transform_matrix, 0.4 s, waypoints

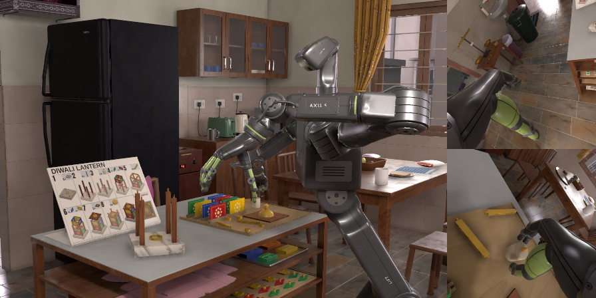R 216 -706 53, -3 0 -100, -15 -99 0, 50, tips 15 15 124, 24 79 125, 7 79 125, -10 40 66, -21 39 59. L 312 398 327, 1 0 -100, -100 0 -1, 96, tips 15 12 123, 21 -106 124, 4 -106 125, -13 -107 122, -28 -104 102. Base. Camera 285 1632 574, 3 -99 -12, -100 -4 1
right matrix: 0.988 -0.151 -0.032 0.216 -0.151 -0.989 0.003 -0.706 -0.032 0.002 -0.999 0.053; gripper: 0.050; thumb: 0.015 0.015 0.124; index: 0.024 0.079 0.125; middle: 0.007 0.079 0.125; ring: -0.010 0.040 0.066; little: -0.021 0.039 0.059
left matrix: -0.001 -1.000 0.007 0.312 -1.000 0.000 -0.001 0.398 0.001 -0.007 -1.000 0.327; gripper: 0.096; thumb: 0.015 0.012 0.123; index: 0.021 -0.106 0.124; middle: 0.004 -0.106 0.125; ring: -0.013 -0.107 0.122; little: -0.028 -0.104 0.102
base: 0.000 0.000 0.000

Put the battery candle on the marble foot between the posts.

right matrix: 0.988 -0.151 -0.033 0.216 -0.151 -0.988 0.003 -0.705 -0.033 0.002 -0.999 0.052; gripper: 0.039; thumb: 0.015 0.020 0.124; index: 0.024 0.074 0.125; middle: 0.007 0.074 0.125
left matrix: 0.000 -1.000 0.006 0.312 -1.000 0.000 -0.002 0.398 0.002 -0.006 -1.000 0.327
